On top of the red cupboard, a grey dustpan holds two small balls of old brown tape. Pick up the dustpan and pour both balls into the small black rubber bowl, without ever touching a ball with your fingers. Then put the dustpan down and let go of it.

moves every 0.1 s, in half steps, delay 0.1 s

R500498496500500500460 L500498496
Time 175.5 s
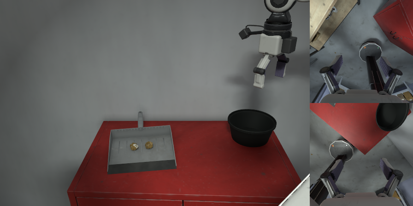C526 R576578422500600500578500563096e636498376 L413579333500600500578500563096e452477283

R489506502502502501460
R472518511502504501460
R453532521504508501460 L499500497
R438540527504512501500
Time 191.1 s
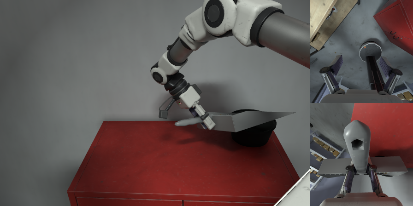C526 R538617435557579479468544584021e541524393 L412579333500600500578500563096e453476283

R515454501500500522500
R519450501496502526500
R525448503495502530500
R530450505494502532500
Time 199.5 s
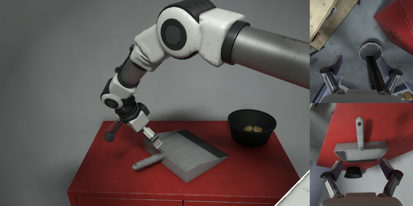C526 R490627433535589529441497581096e516529374 L412579333500600500578500563096e453476283

hold
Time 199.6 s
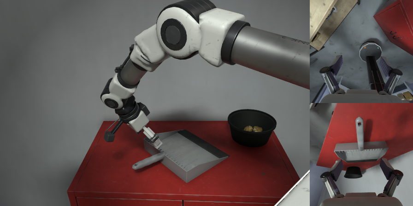C526 R490627433535589529441497581096e516529374 L412579333500600500578500563096e453476283

hold
hold
hold
hold
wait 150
done
